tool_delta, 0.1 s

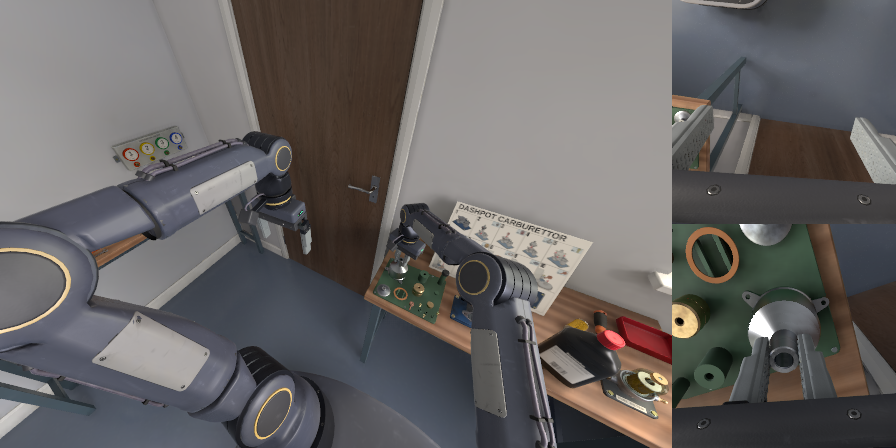R 238 661 510, 1 100 0, -70 1 71, 21. L -124 404 376, 0 100 0, -90 0 44, 110. Base. Camera 742, 0 68 73, 100 0 0

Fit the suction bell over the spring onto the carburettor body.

R498488463499501501494 L500500500500500500500
